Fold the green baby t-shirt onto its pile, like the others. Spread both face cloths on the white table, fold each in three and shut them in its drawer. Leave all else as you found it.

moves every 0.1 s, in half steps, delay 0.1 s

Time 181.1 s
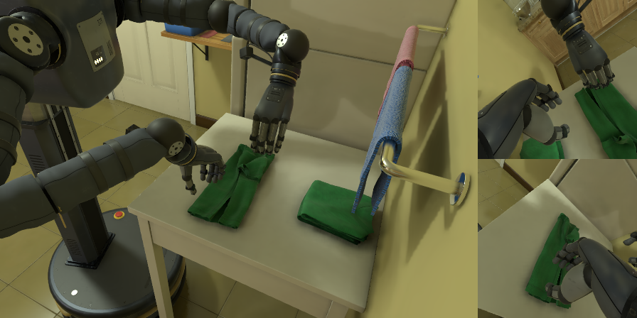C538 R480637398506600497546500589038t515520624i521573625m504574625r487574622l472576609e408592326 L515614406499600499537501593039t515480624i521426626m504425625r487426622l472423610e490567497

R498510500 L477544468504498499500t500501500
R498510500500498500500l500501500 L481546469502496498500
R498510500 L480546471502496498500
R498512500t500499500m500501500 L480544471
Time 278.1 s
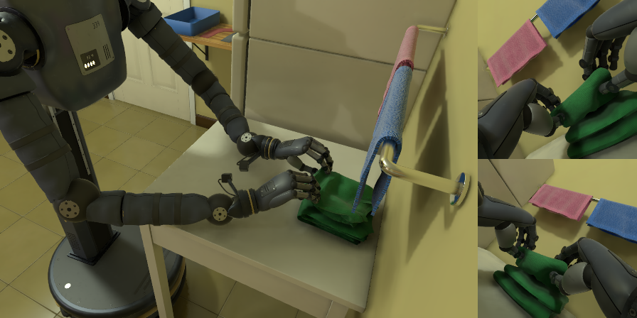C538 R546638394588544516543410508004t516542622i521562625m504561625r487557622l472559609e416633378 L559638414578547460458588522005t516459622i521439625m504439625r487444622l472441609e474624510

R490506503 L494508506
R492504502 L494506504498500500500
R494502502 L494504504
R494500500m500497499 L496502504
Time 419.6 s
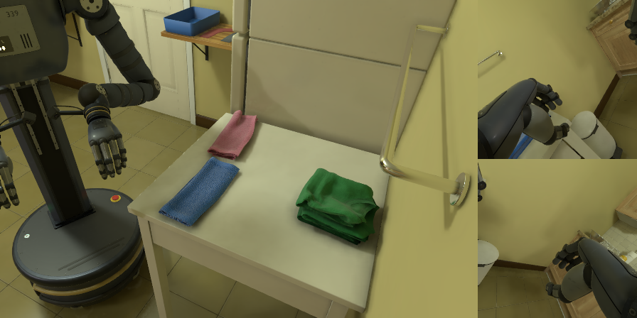C538 R380638387530587460551450430035t514522624i521572626m504572625r487572622l473574609e289604373 L423638415524587456459550576035t515478624i521428625m504429625r487428622l472425609e417637530

B480499575
B479499576
B479499577
B479499575
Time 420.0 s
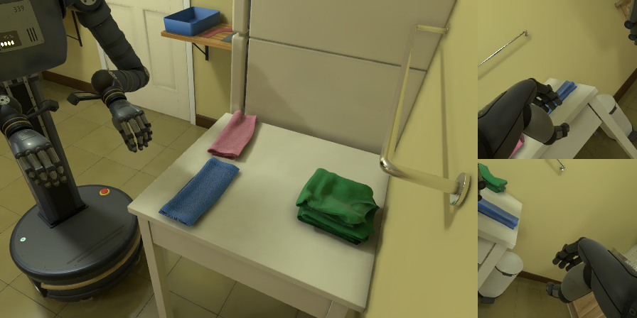C538 R396638407538587468566450444035t514522624i521572626m504572625r487572622l473574609e311604373 L432638444533586462443550565035t515478624i521428625m504429625r487428622l472425609e401637554

B480499571
B483499564
B485499555
B488499543
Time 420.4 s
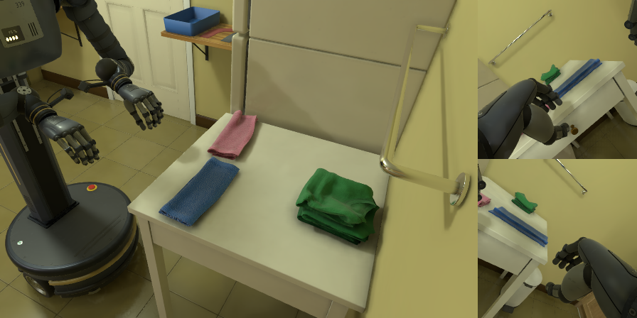C538 R406638426544586475575450457035t514522624i521572626m504572625r487572622l473574609e329604377 L434638469540586469431550552035t515478624i521428625m504429625r487428622l472425609e382637572

L500500498 B491500531
R498500498 B495500519
L500500496
hold
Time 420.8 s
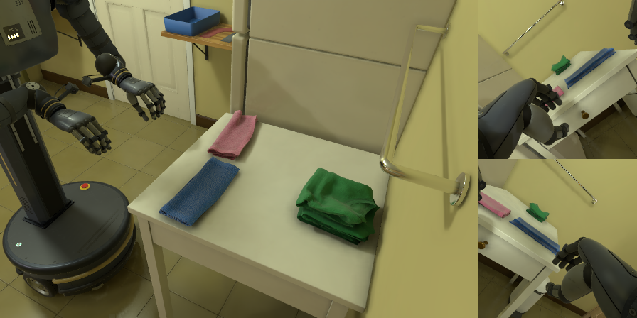C538 R409638433545586478578450463035t514522624i521572626m504572625r487572622l473574609e335604378 L433638478542586472428550547035t515478624i521428625m504429625r487428622l472425609e375637577

hold
hold
L500500500
hold
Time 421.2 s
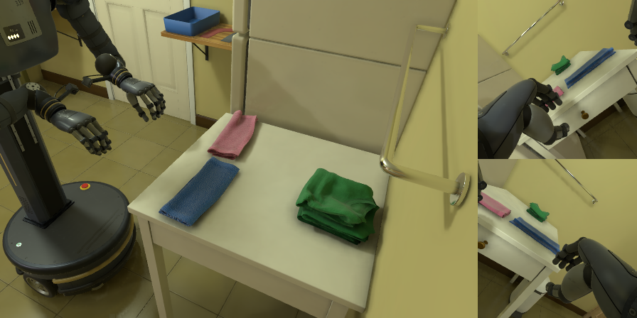C538 R409638433545586478578450462035t514522624i521572626m504572625r487572622l473574609e335604378 L433638477542586472428550548035t515478624i521428625m504429625r487428622l472425609e375637576

hold
L500502500t500501500i500499500m500499500r500499500
L504510498498498496500
L508522495495498492500t500502500i500498500m500498500r500498500l501498500
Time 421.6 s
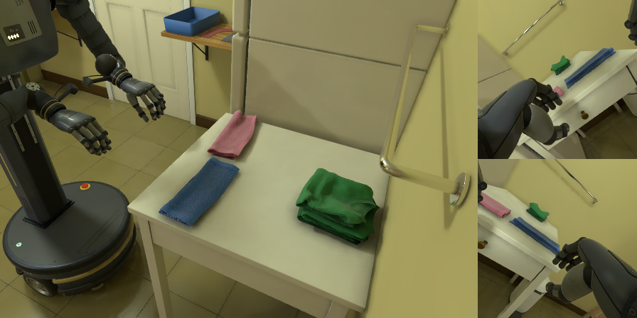C538 R409638433545586478578450462035t514522624i521572626m504572625r487572622l473574609e335604378 L434639477543586472428551547036t515479624i521428625m504428625r487427622l472425609e374637576

L510530493493498489500
L510536493491496487500t500503500i500498500m500497500r500497500l500497500
L511538491491496485500
L513540489491496483500t500503500i500497500m500497500r500497500l500497500
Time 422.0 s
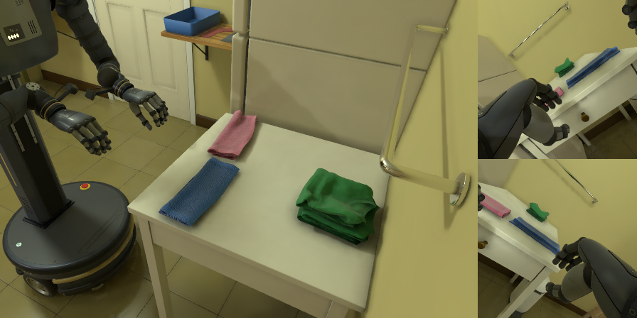C538 R409638433545586478578450462035t514522624i521572626m504572625r487572622l473574609e335604378 L436646475552579468433561542041t515481624i522425625m504425625r487424622l472422609e367639576

L515544491489494483500l500498500
L515546489488494481500t500503500i499497500m500498500r500498500l500498500e445514468
L515544489488494481500e449512462
L515544489488496481500i500498500m500498500r500498500l500498500e465510463
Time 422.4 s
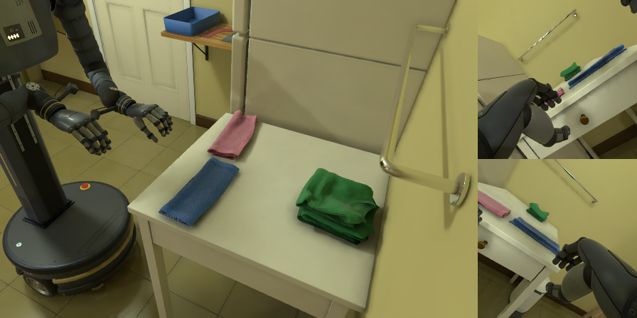C538 R409638433545586478578450462035t514522624i521572626m504572625r487572622l473574609e335604378 L440656473563569464440573534046t515484624i521422625m504423625r487422622l472420609e355642569

L515544489490496481500e498506476
L517542489490496481500t500502500m500498500l500498500e533500491
L517536489488496481500i500499500
L517532491488496481500r500499500
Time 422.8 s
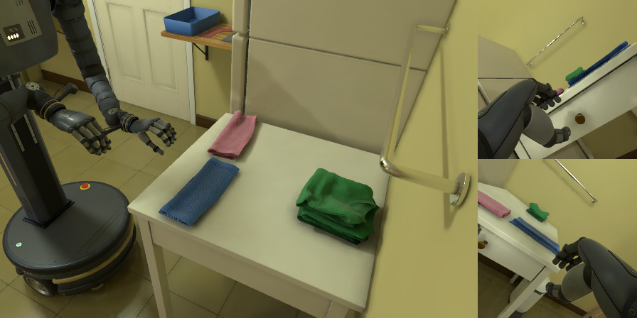C538 R409638433545586478578450462035t514522624i521572626m504572625r487572622l473574609e335604378 L444665470573556462450583526049t515486624i521421625m503421625r487421622l472418609e360642565

L513528491491498483500
L511524491493498487500i500499500m501499500r500498500l500499500
L511522493493498489500
L510516493495498490500
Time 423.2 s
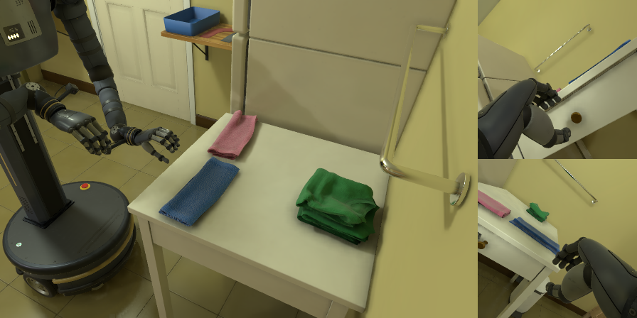C538 R409638433545586478578450462035t514522624i521572626m504572625r487572622l473574609e335604378 L447670468580545460460589520051t515486624i521420625m504420625r487419622l472417609e368642561

L506508496
hold
L498500500500500500500
hold
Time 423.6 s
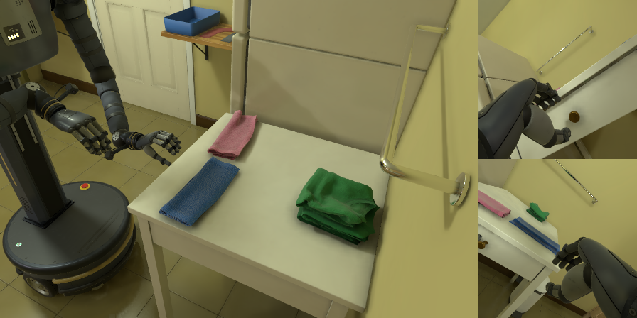C538 R409638433545586478578450462035t514522624i521572626m504572625r487572622l473574609e335604378 L448671467581543460462590519051t515486624i521420625m504420625r487419622l472417609e369642559

L500502500m500501500r501501500l500501500
L504504498498500498500
L506506496498500494500t500499500m499500500r500502500l500501500
L508510493495500492500t500494500i500503500m500501500
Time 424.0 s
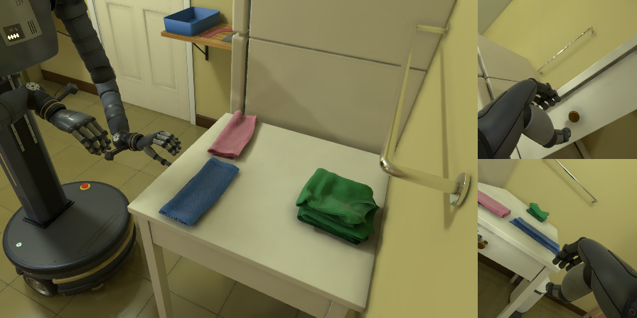C538 R409638433545586478578450462035t514522624i521572626m504572625r487572622l473574609e335604378 L448671467582541459463591518051t515486624i521420625m504420625r488420622l472418609e369642559

L509512491495500490500t500498500i500502500m500502500r500502500l500502500
L513512489495498490500t500494500i500503500
L515512489495498490500t500500501m500502500r500502500
L517512489495500488500t500496500i500502500l500501500
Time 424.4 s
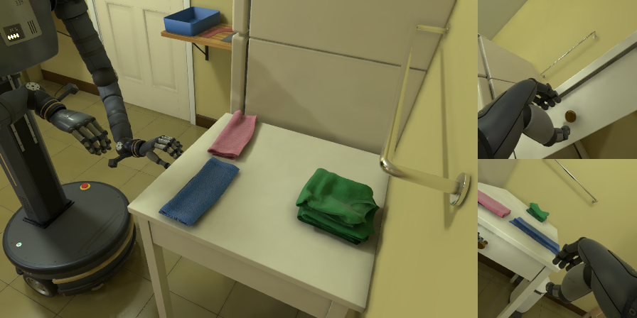C538 R409638433545586478578450462035t514522624i521572626m504572625r487572622l473574609e335604378 L451674465585533459471595514043t515481624i521423625m504422625r488422622l472420609e374641551

L519510488495500488500t500501500m500502500r500502500l500502500
L521506486495500492500t500496500i500502500m500501500
L523506486498500496500t500501500i500500501r500502500l500502500
L523504488t500496500i500502500m500501500
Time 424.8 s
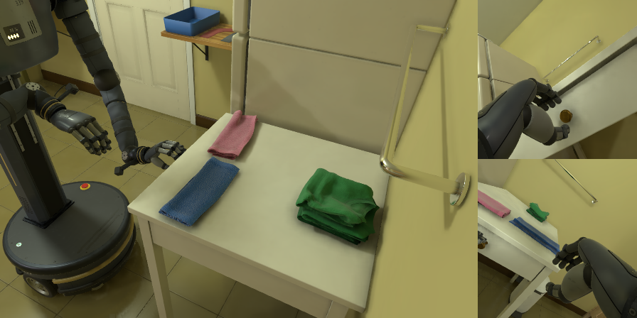C538 R409638433545586478578450462035t514522624i521572626m504572625r487572622l473574609e335604378 L456676462587526458477597511040t515479624i521424625m504424625r488424622l472422609e380639541

L523502490t500501500m500502500r500502500l500502500
L521502492
L517500493
L508500495
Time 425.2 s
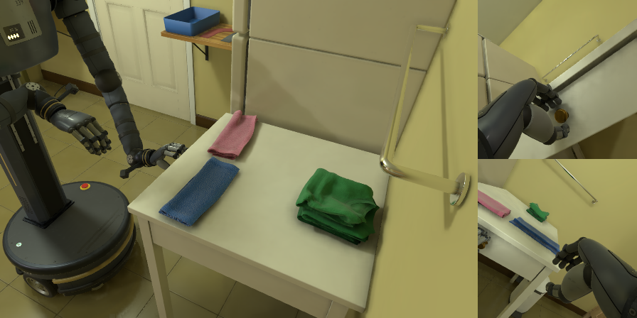C538 R409638433545586478578450462035t514522624i521572626m504572625r487572622l473574609e335604378 L461676460587526458477597511039t515480624i521426625m504426625r488425622l472423609e383637536

L502500498
hold
Lt500497500i500503500m500503500r500503500l501503500
Lt500493499m500502500
L502500500t500498500m500503500
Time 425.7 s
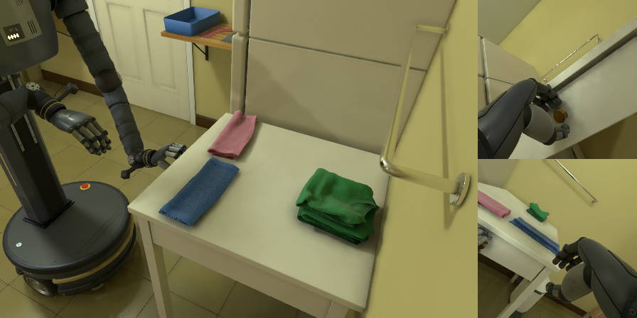C538 R409638433545586478578450462035t514522624i521572626m504572625r487572622l473574609e335604378 L461676459587526458477597511037t515479624i521427625m504427625r488427622l472425609e383637535

Lt501492499i500504500m500502500
Lt500501500i500500501m500501500
Lt500502500i500502500m500503500r500503500l500503500
Lt500496499i500502499m500501499r500506500l500506500
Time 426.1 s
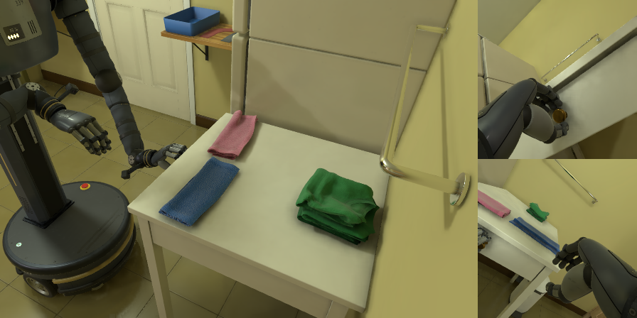C538 R409638433545586478578450462035t514522624i521572626m504572625r487572622l473574609e335604378 L461676459587526458477597511032t515476624i521430626m504429625r488429622l473426609e383637535

Lt501487497i500507498m500503499r500502500l500502500
Lt502479495i500510498m500504499r500504500l500504500
Lt502479494i500509498m500505499
Lt501482495r500504500l500504500
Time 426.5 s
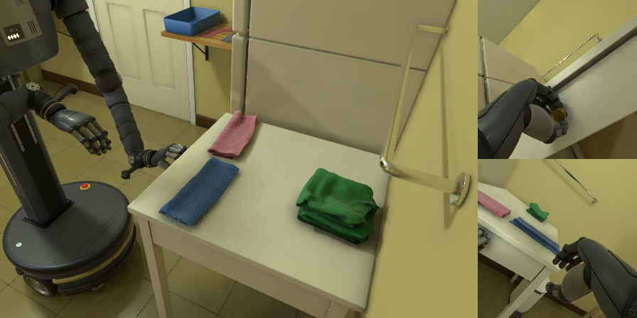C538 R409638433545587478578450462035t514522624i521572626m504572625r487572622l473574609e335604378 L461677459587526458476596512021t516472623i521438624m504433624r488433622l473431610e383637535

Lt499505501i500495502m500500501r500500499l500500499
Lt500495499i500498501r500503500l500503500
Lt501485496i500503499m500501500
Lt502477494i499508498m500503499
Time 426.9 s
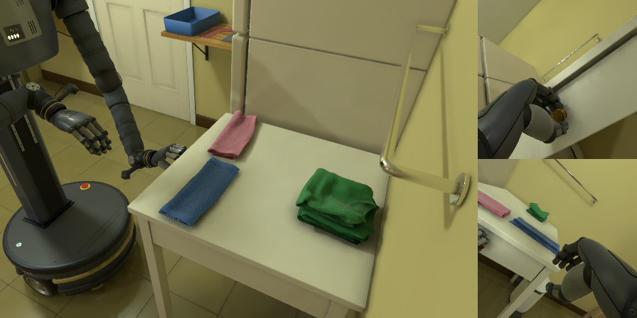C538 R409638433545587478578450462035t514522624i521572626m504572625r487572622l473574609e335604378 L461676459587526458477597511025t515476624i521437625m504434625r488435621l473433609e383637535

Lt502479494
Lt502472489i499509497m500504498
L500494500t503469488i500511496m500504499
Lt503466486i500513495m500506498r500502500l500502500
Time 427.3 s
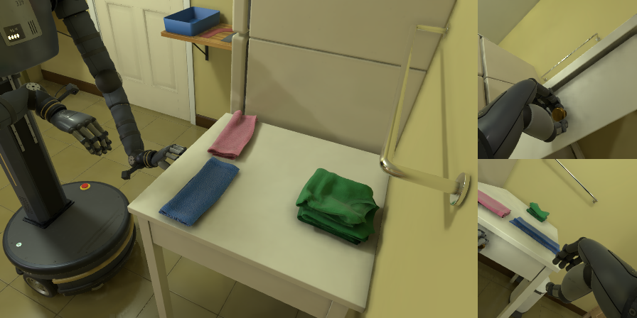C538 R409638433545587478578450462035t514522624i521572626m504572625r487572622l473574609e335604378 L461677459587526458476596512015t516471623i520442624m504438623r488438622l473436609e383637535

L500492500i500514495m500505499r500503500l500503500
Lt503466485i499513495m500504499r500504500l500504500
L500492500
hold
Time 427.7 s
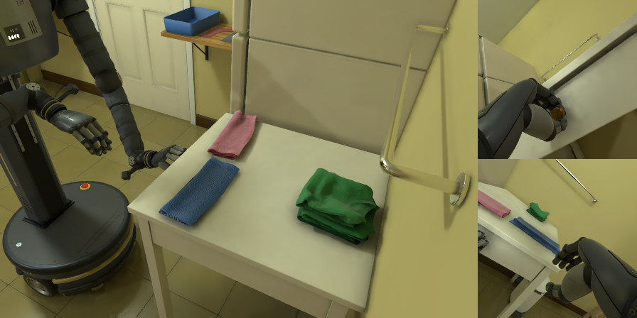C538 R409638433545587479578450462035t514522624i521572626m504572625r487572622l473574609e335604378 L461677459587526458476596512010t515469624i521445623m504442622r488441622l472439610e383636534

L502492502
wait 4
Lt505466485
hold
hold
L498490504t504467485
L494492506498498498500
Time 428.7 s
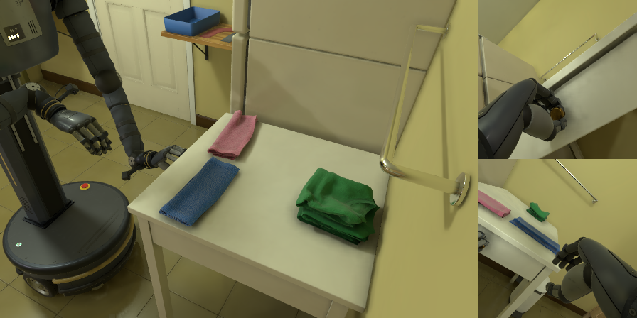C538 R409638433545587479578450462035t514522624i521572626m504572625r487572622l473574609e335604378 L461677459587526457477597512010t515469624i521445623m504442622r488442622l473440609e383636534

L489494509498498496500
L481494512498498494500
L475496512498498494500
L469496514498498494500
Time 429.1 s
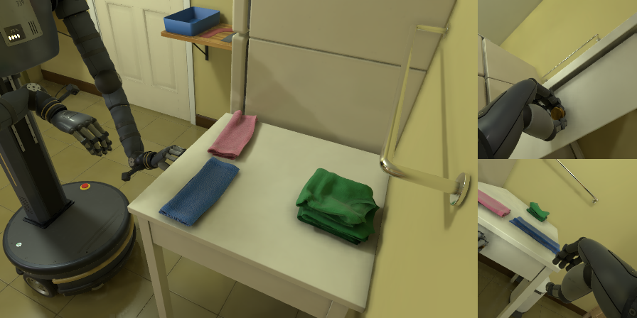C538 R409639432545587479578450462035t514522624i521572626m504572625r487572622l473574609e335604378 L461677459588524458479597510011t515468624i521443624m504442623r488442622l473440609e383636532

L465498517498498496500
L463498517498498496500
L463498517498498496500
L463500517498500496500
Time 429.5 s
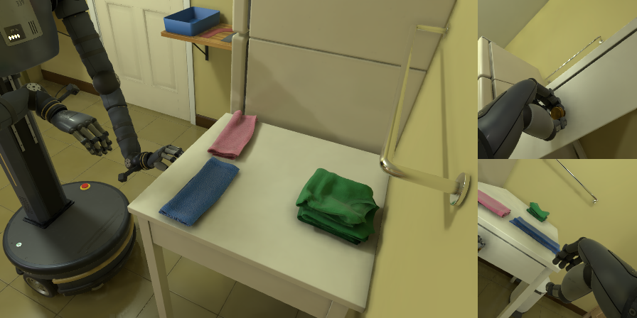C538 R409638432545587479578450462035t514522624i521572626m504572625r487572622l473574609e335604378 L457677461589522459480598509010t515467623i521442624m504441623r488442622l473440609e381637534

L461500517498500496500
L459500517
L457500517
L455502520
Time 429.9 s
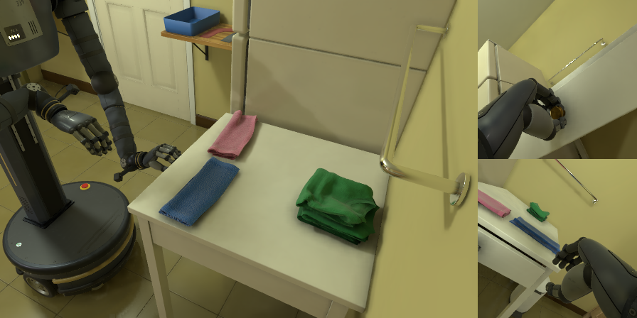C538 R409638433545587479578450462035t514522624i521572626m504572625r487572622l473574609e335604378 L452678463590520460482598508010t515466623i521441624m504440624r488442622l473440609e377639538

L455502520
L453502520
L453502520
L453502518
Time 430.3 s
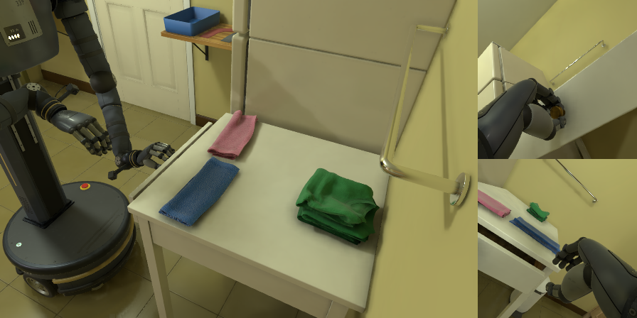C538 R409638433545587479578450462035t514522624i521572626m504572625r487572622l473574609e335604378 L446678466590519460482598507010t515465623i521440624m504440624r488442622l473440609e374641543

L453504518
L453504518
L453504518
L451504518
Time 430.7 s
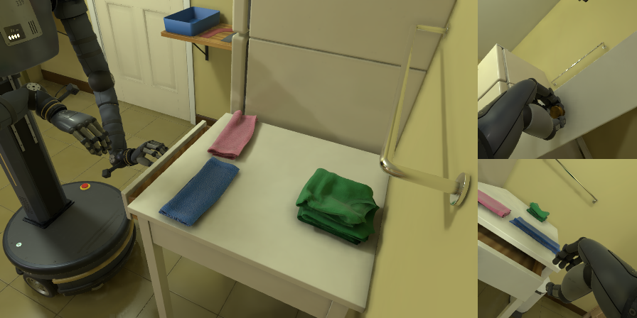C538 R409638433545587479578450462035t514522624i521572626m504572625r487572622l473574609e335604378 L441678469590519460482598507010t515465623i521440625m504439624r488442622l473440609e371642546

L451506518
L451506518
L453506516
L453506516
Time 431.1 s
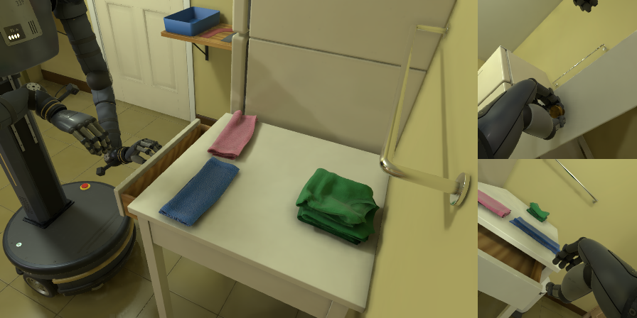C538 R409638433545587479578450462035t514522624i521572626m504572625r487572622l473574609e335604378 L434678472590519460482598507010t514464623i521439625m504439624r488442622l473440609e367643551

L455506516
L455508516
L455508514t505470486i499520493m501509497
L457508513r500502500l500502500
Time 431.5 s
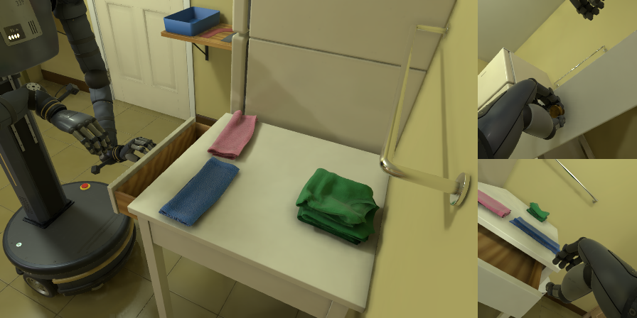C538 R409638433545587478578450462035t514522624i521572626m504572625r487572622l473574609e335604378 L429679474590519460482598507009t514463622i521438625m504438624r488442622l473440609e365643554

L459508513
L459508511
L459508511
L461508511
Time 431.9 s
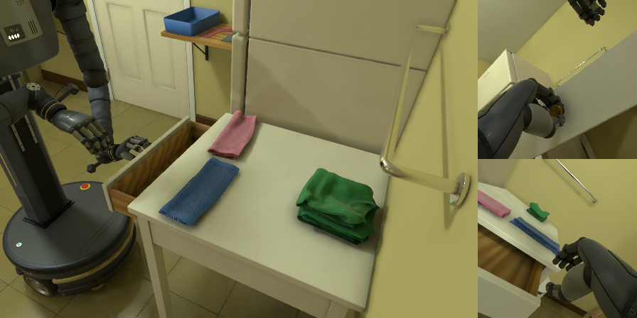C538 R409638433545587478578450462035t514522624i521572626m504572625r487572622l473574609e335604378 L424679476590518461483598507009t514462623i522437626m504438625r488444622l472442609e362643557

L463508509
L465508509
L466508507
hold
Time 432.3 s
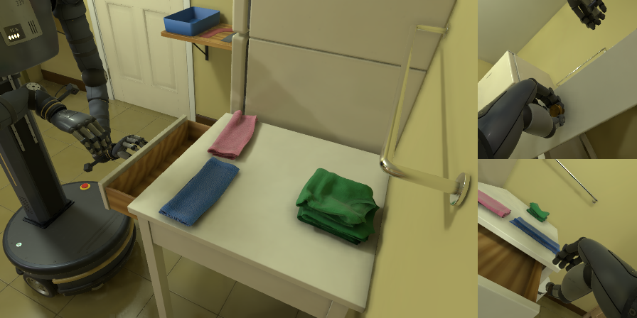C538 R409638433545587478578450462035t514522624i521572626m504572625r487572622l473574609e335604378 L422679478590518461483598507009t514461623i522437626m504437625r488444622l472442609e361643558

hold
hold
L476508504502504502500
L472506506
L468506506502504504500
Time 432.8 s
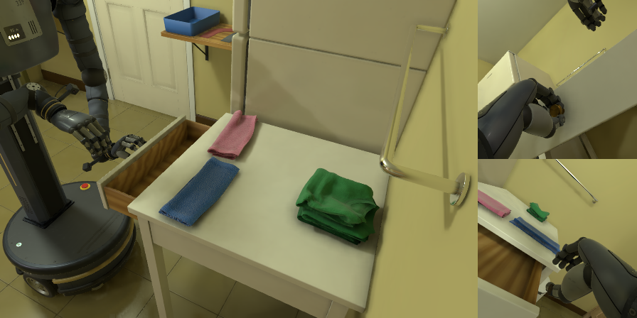C538 R409638433545587478578450462035t514522624i521572626m504572625r487572622l473574609e335604378 L420679478590518461483598507009t514462623i522437626m504438625r488444622l472442609e360643559

L467504509504504504500
L467504509504504504500
L469504508502504504500
L469504508502504504500
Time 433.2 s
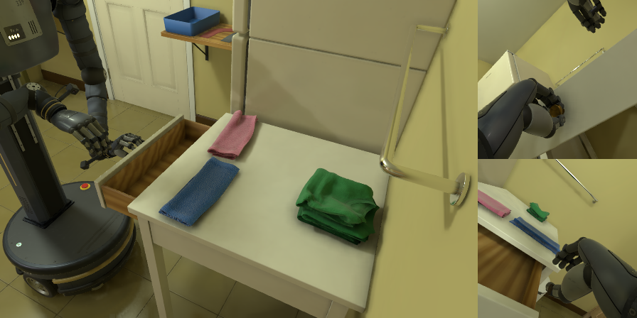C538 R409638433545587478578450462035t514522624i521572626m504572625r487572622l473574609e335604378 L418679479589521460481598508009t515462623i522438626m504438625r488444622l472442609e359643562

L469504508502504504500
L467502509502506504500
L467502509
L469502508504504504500
